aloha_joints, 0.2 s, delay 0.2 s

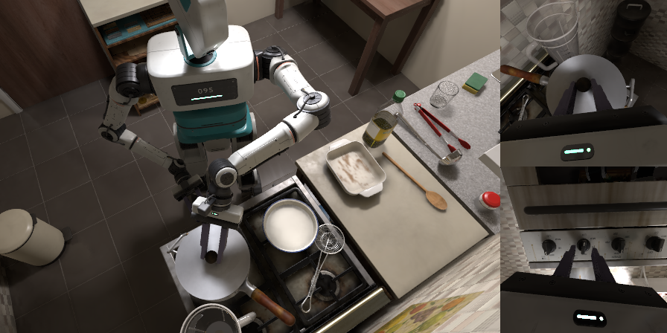R joints -7 35 -62 95 -109 -49 -39, 393 -94 795, 93 36 0, -35 92 18, 40. L joints 108 12 -103 82 -102 57 54, 630 -44 1092, 59 -25 -77, -41 -91 -1, 36. Torso joints 398. Base. Camera 846 41 1978, -48 7 -88, 16 99 -1
[1.891, 0.217, -1.797, 1.435, -1.787, 0.996, 0.934, 0.28, -0.119, 0.613, -1.079, 1.653, -1.902, -0.851, -0.678, 0.31, 0.398, 0.000, 0.000, 0.000]

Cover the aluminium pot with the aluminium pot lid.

[1.865, 0.226, -1.817, 1.462, -1.832, 0.973, 0.973, 0.21, -0.119, 0.614, -1.079, 1.653, -1.902, -0.851, -0.678, 0.31, 0.398, 0.000, 0.000, 0.000]
